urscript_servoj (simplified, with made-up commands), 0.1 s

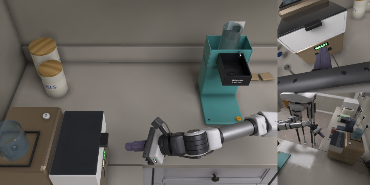R joints 19 94 -77 122 -124 50 -129, 614 454 206, 34 83 -44, 92 -39 -1, 0. Torso joints 640. Camera 126 489 993, 67 -9 -73, -15 -99 -1
servoj([0.3322, 1.6429, -1.3457, 2.1264, -2.1666, 0.8663, -2.2487])
rq_move(255)
set_torso([0.640])

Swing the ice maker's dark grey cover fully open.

servoj([0.3255, 1.6341, -1.3540, 2.1226, -2.1938, 0.8543, -2.2505])
